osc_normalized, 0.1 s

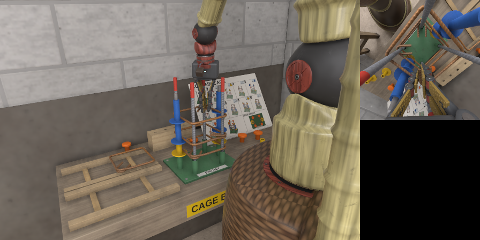R 462 -306 226, 8 -12 -99, 94 35 3, 7. Base. Camera -25 481 518, 58 -74 -35, -80 -60 -5

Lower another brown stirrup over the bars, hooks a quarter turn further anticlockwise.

[0.000, 0.000, 0.000, 0.000, 0.000, 0.000, 0.66, 0.000, 0.000, 0.000]
